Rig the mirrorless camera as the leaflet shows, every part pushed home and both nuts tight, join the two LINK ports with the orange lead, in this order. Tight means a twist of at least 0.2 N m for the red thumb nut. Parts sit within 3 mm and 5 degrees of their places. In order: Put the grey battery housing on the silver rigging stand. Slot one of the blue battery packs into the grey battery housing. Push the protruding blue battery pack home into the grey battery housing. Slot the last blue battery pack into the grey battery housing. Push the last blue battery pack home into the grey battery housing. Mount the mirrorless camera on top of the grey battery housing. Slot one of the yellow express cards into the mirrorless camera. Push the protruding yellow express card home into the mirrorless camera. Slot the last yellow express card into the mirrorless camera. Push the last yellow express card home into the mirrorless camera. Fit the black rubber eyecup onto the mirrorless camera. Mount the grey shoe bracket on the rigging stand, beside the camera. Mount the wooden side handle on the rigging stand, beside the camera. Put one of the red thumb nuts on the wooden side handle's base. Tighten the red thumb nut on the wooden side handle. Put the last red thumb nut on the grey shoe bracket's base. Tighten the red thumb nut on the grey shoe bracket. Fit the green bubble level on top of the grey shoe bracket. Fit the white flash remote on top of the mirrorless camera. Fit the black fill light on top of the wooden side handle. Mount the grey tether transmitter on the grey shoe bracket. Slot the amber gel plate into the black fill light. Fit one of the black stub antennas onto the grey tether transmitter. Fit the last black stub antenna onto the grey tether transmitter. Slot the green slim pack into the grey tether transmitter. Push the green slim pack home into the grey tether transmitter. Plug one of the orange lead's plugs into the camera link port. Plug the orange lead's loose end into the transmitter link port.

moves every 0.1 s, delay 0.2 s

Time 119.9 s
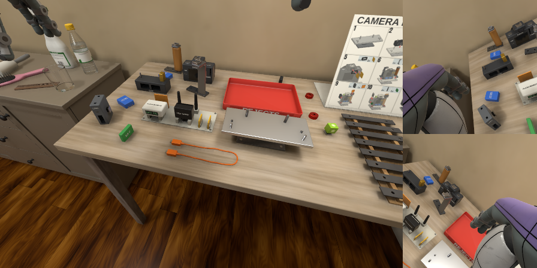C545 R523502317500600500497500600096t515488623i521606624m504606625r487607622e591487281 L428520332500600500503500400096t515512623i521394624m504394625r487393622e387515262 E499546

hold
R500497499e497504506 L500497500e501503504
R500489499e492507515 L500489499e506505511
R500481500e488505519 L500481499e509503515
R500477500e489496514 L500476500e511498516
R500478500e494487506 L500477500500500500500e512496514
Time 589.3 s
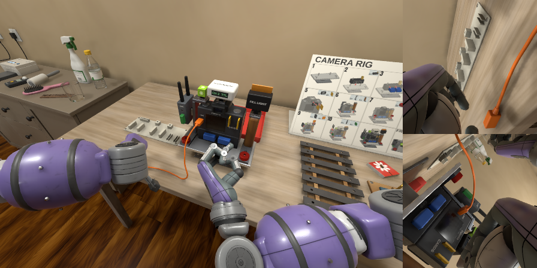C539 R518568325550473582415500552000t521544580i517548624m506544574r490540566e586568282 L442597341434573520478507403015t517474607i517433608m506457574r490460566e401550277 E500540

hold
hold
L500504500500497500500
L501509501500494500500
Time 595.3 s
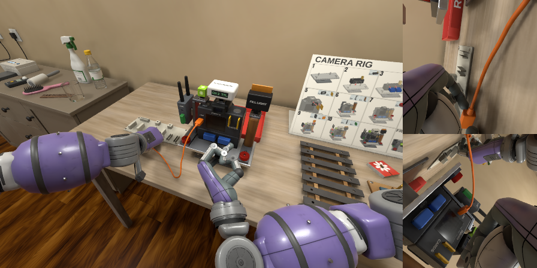C539 R518568325550473582415500552000t521544580i517548624m506544574r490540566e586568282 L451605366454573551431507428018t517477606i517431608m507456570r490459562e401548278 E500540

hold
hold
Lm500500501
hold
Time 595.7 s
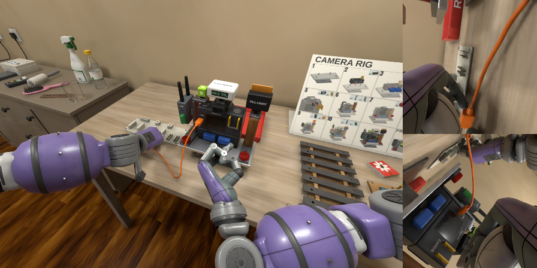C539 R518568325550473582415500552000t521544580i517548624m506544574r490540566e586568282 L451605366454573551431507428018t517476607i517431608m507456574r490460566e401548278 E500540

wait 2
L500493500t500499500i500501500
L500486500t501497499i501504499m500500499r500500499
L500480500t500499499i500502499m499500500r500500501
L500480500t501496499i501504498m500500499r500500499e497487501
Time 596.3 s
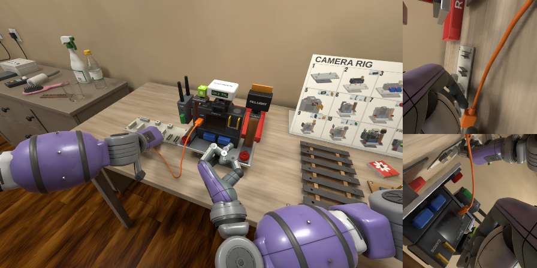C539 R518568325550473582415500552000t521544580i517548624m506544574r490540566e586568282 L451603366454573551431507428016t517475606i517432608m507456574r490460566e401547278 E500540

L500487500t500500501i500499500m500500501r500500501
hold
hold
Lt500501500
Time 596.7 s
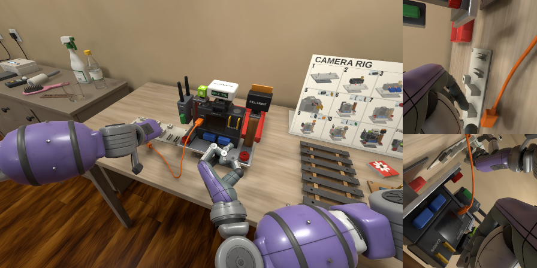C539 R518568325550473582415500552000t521544580i517548624m506544574r490540566e586568282 L451597365454573551431507428014t517473607i518433607m506457575r490460566e400543278 E500540

L500501500
L501509500500502500500
L501518500500503500500
L500520500
L500518500
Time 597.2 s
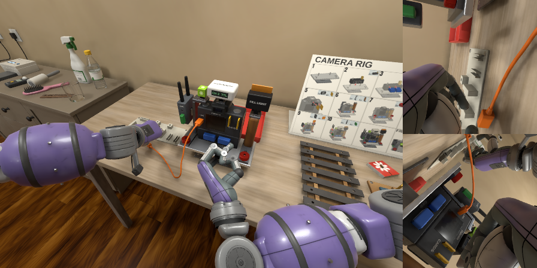C539 R518568325550473582415500552000t521544580i517548624m506544574r490540566e586568282 L451601366455573552430507429014t517474606i517432607m506456575r490460566e400545278 E500540

L500510501
hold
hold
hold
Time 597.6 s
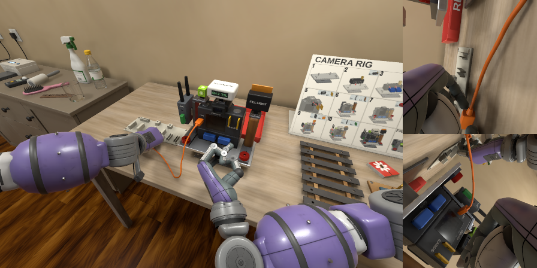C539 R518568325550473582415500552000t521544580i517548624m506544574r490540566e586568282 L451605366455573552430507429014t517474606i517432607m506456575r490460566e401548278 E500540

Lt500495500i500504500
hold
L501500500i501504500
Lt501498500i501504500
Li501504500
Lt500499500i500504500
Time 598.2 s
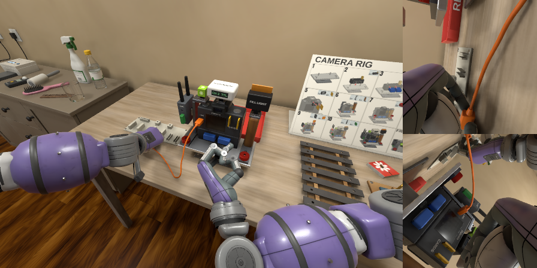C539 R518568325550473582415500552000t521544580i517548624m506544574r490540566e586568282 L452605366455573552430507429007t517469606i518437607m506456575r490460566e401548278 E500540

Lt500497500i500504500
Lt500497500i500504500
Lt500496500i500504500
Lt500501500i500500501
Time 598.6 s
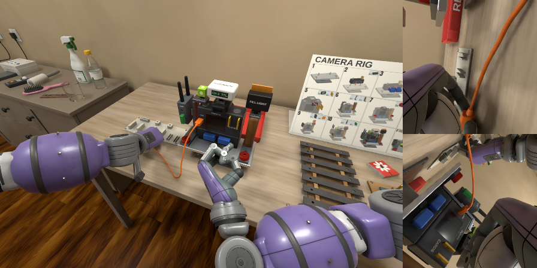C539 R518568325550473582415500552000t521544580i517548624m506544574r490540566e586568282 L452605366455573552430507429003t517467607i518442608m506456575r490460566e401548278 E500540

Lt500499499i500502499m500500499r500500499
Lt501497497i501504497m500500497r500500497
Lt501495497i501505497
Lt501496499i501503499m500500497r500500497
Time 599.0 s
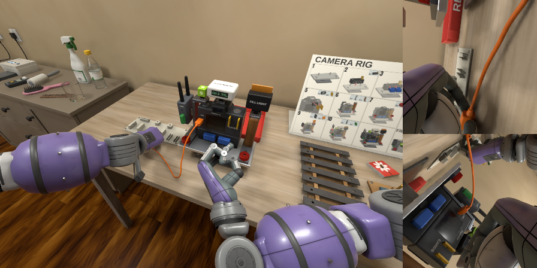C539 R518568325550473582415500552000t521544580i517548624m506544574r490540566e586568282 L452605366455573552430507429002t517466606i519443607m506456574r490459565e401548278 E500540

Lt500498500i500502500m500500497r500500497
Lm500500497
Lt500498499m500500497r500499497
L501499499500501500500m500500497
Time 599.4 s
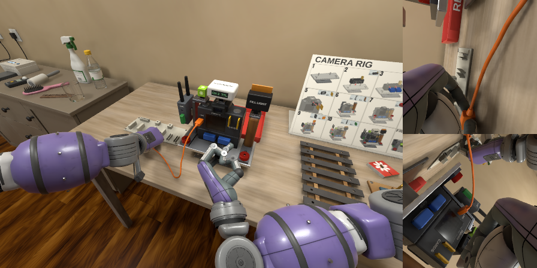C539 R518568325550473582415500552000t521544580i517548624m506544574r490540566e586568282 L452605366455573552430507429001t518466606i518443608m507456570r490459561e401548278 E500540

L503497497500502500500t500497499i500503499
L507497493500504500500
L513498488500507500500
L517500484500510500500
